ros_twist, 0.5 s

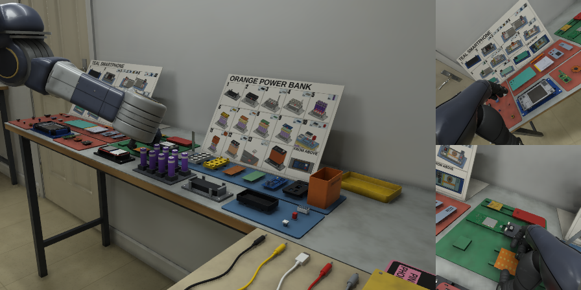R 467 -117 19, 0 39 -92, 100 0 0, 27, tips 16 17 107, 17 76 108, 6 44 74, -10 41 66, -22 40 58. L 268 392 236, 0 0 -100, -100 0 0, 96, tips 15 12 123, 21 -106 124, 4 -106 125, -13 -107 122, -28 -104 102. Base. Camera -256 -1059 385, 74 61 -29, 64 -76 3

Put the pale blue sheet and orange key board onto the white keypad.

right_twist: {linear: {x: 0.001, y: -0.001, z: -0.013}, angular: {x: 0.00, y: 0.00, z: 0.00}}
right_gripper: {position: 0.027}
right_thumb: {thumb_x: 0.000, thumb_y: 0.000, thumb_z: 0.000}
right_index: {index_x: 0.000, index_y: 0.000, index_z: 0.000}
right_middle: {middle_x: 0.000, middle_y: 0.000, middle_z: 0.000}
right_ring: {ring_x: 0.000, ring_y: 0.000, ring_z: 0.000}
right_little: {little_x: 0.001, little_y: -0.002, little_z: 0.003}
left_twist: {linear: {x: 0.000, y: 0.000, z: 0.000}, angular: {x: 0.00, y: 0.00, z: 0.00}}
left_gripper: {position: 0.096}
left_thumb: {thumb_x: 0.000, thumb_y: 0.000, thumb_z: 0.000}
left_index: {index_x: 0.000, index_y: 0.000, index_z: 0.000}
left_middle: {middle_x: 0.000, middle_y: 0.000, middle_z: 0.000}
left_ring: {ring_x: 0.000, ring_y: 0.000, ring_z: 0.000}
left_little: {little_x: 0.000, little_y: 0.000, little_z: 0.000}
cmd_vel: {linear: {x: 0.000, y: 0.000}, angular: {z: 0.000}}
